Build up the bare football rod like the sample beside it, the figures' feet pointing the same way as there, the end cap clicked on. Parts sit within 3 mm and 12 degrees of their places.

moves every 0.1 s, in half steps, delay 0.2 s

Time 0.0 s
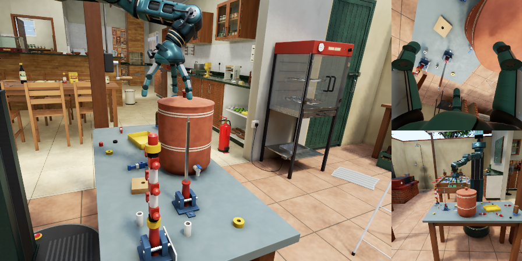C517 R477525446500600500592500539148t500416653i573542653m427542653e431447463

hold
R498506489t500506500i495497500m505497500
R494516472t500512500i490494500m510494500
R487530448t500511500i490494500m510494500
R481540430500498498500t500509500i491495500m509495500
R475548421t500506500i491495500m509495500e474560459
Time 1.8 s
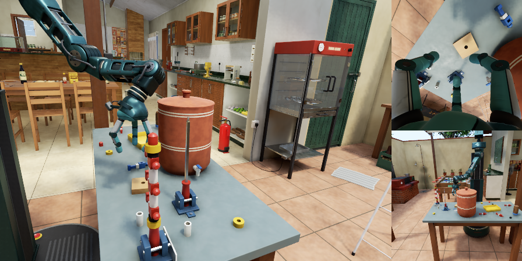C517 R448571437498600499570502572058t500458653i531518653m469518653e399504464

R478540606502468500500t500507498i488493496m512493496
R474538607502468500500t500504500i499499500m501499500
R470534608502468500500t500505499i496498499m504498499
R466532607502466500500t500511497i490494496m510494496
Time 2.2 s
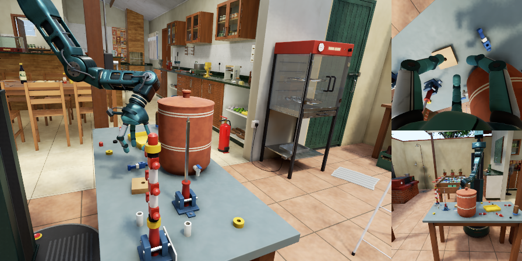C517 R443579458498600500552501586044t500466652i525514651m475514651e389512475

R460530604502466500500t500501501i504502501m496502501
R454530603502466498500
R449528599502466498500t500495502
R442528596502464500500
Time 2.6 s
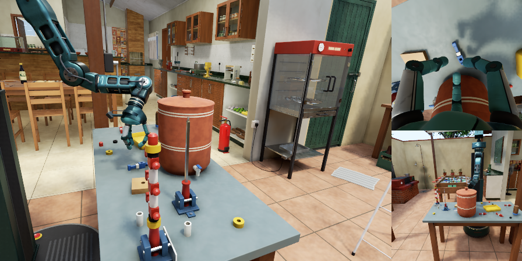C517 R436585477498600499532501595042t500469652i525514652m475514652e378517483

R433528589502462500500
R425528586502462500500
R419526578502460498500
R413524569502458498500
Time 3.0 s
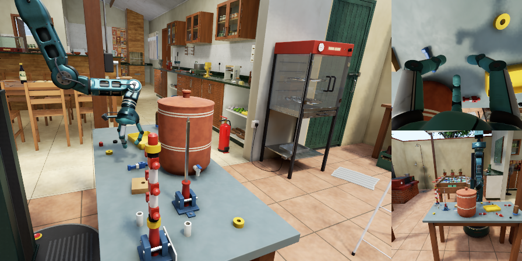C517 R421591499499600499503501600049t500467653i529516653m471517653e366521487

R403522556502456500500
R400522543502454500500
R412516525502460500500
R434510510502468500500
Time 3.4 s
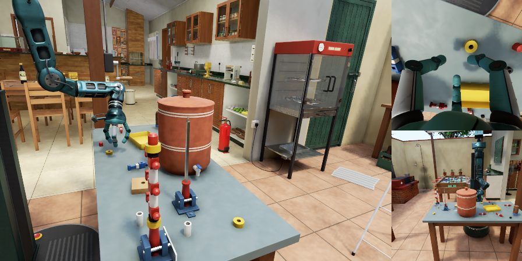C517 R403595509500600499475501597049t500467653i529517653m471517653e352523482

R465506502502482500500
hold
hold
hold
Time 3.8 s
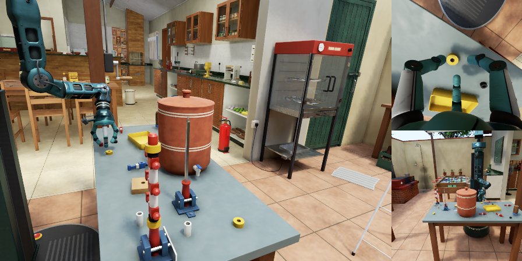C517 R394597510500600500461500592049t500467653i529517653m471517653e347523477

hold
hold
hold
R500516500
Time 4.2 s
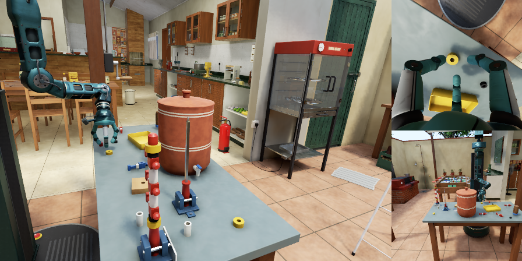C517 R394597510500600500461500592049t500467653i529517653m471517653e347523477

R500532500t500503500i497499500m503499500
R500542500t500505500i496497500m504497500
R500542500t500505500
R500534500t500505500i496497500m504497500
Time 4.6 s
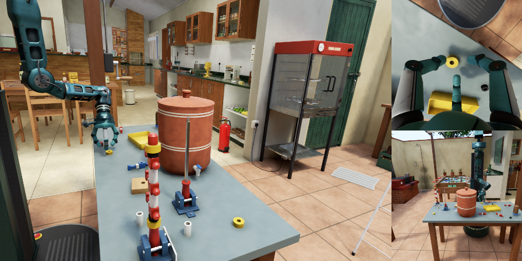C517 R394602510500600500461500592045t500469653i527515653m473515653e348523478

R498524500t500501500i499499500m501499500
R500512500t500504499i494497498m506497498
Rt500502500i498499500m502499500
Rt500503499i497498499m503498499
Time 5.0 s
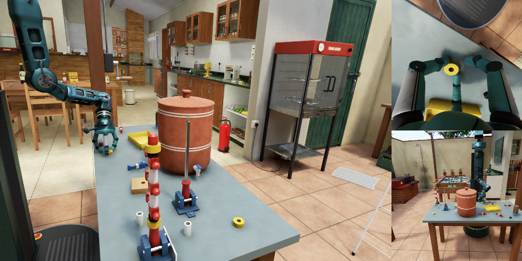C517 R394608510500600500461500592034t500474652i522513652m478513652e349523480

Rt500505498i495497498m506497498
hold
Rt500505499m507496498
hold
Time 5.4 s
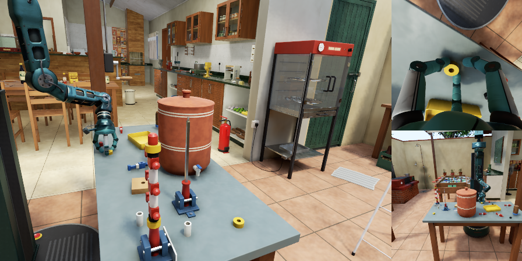C517 R394608510500600500461500592029t500476652i517510650m479512652e349523480

Ri499499500
R500496500
R500482500t500503499i501501501m504498498
R500464498t500502499i503501501m503498499
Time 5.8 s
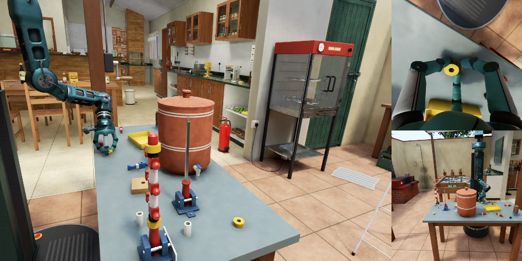C517 R394607510500600500461500592028t500476652i516509650m479512652e349523480

R507440485500502500500i503502501m502499499
R517426469498504500500t500501499i503502501m501499499
R531428443498504500500m502499499
R544438424500506500500t500503499i499499500m505498498
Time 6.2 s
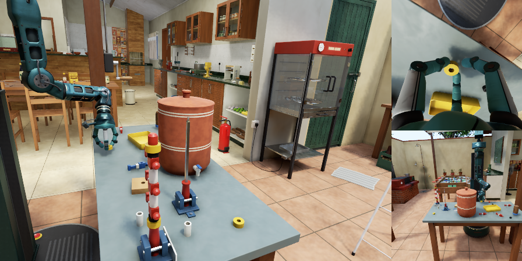C517 R396596507500600500462500593031t500475652i519511651m478513652e346523476

R550444413500506500500t500505499i496498499m506496498
R553446411500506500500
R553446411498506500500t500505499i497498499m507496498
R553446411498506498500i499500500m506497498
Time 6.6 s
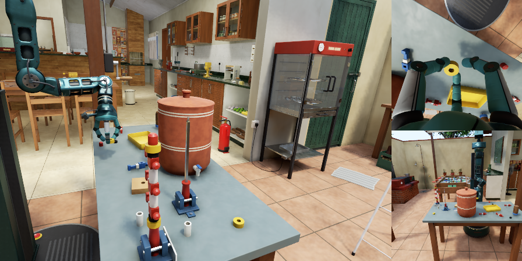C517 R405584491499600501466499594029t500476652i517510651m479512652e342523475

R553444409498506498500t500503499i501501501m504498499
R553446409498506500500t500502499i503502501m503499499
R553446411498506500500i503502501m502499499
R553446411498506500500t500502499i503502501
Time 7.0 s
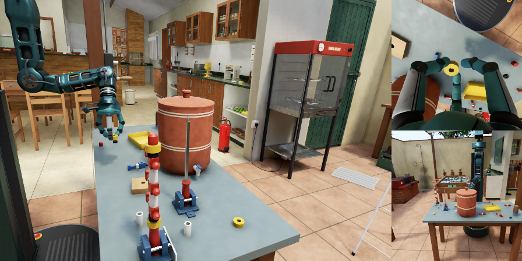C517 R416573472500600501470499595029t500475653i517510651m479512652e346523478

R555444412498506500500t500501499m502499499
R555444412498506500500t500501500
R553446411498506500500
R551446411498506500500t500504499i498499499m504498498
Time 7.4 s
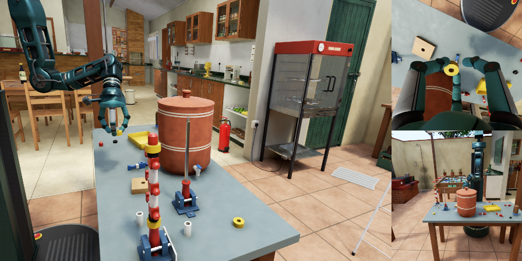C517 R428560452500600500475500597032t500475653i520511652m478513652e359522477

R551446411498506500500
R551446411498508500500m504498499
R550446413498508500500t500503499i500500501m503499499
R552444413500506500500i501500500
